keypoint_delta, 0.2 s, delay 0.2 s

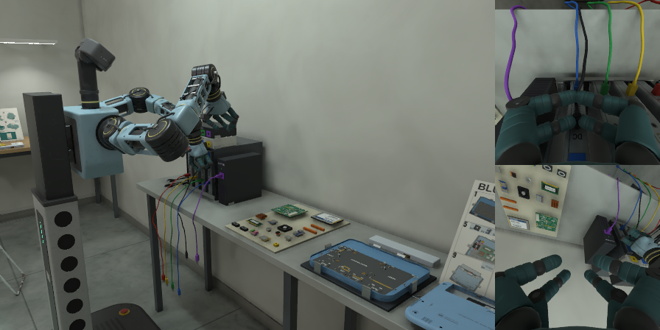R -78 202 1379, 28 85 45, -85 -1 53, 36, tips 19 -26 111, 19 26 111, -19 18 131, -19 -19 131. L -202 430 1635, 16 98 13, -61 -1 79, 0, tips 19 5 107, 19 -7 109, -19 -9 108, -19 9 108. Base. Camera 1324, 0 24 97, 100 1 0

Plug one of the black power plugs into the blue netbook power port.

R502501502503500497496500502t500500500i500500500m500500500r500500500 L498493499481501522516501477t500517502i500485500m500488501r500512501 B500500500
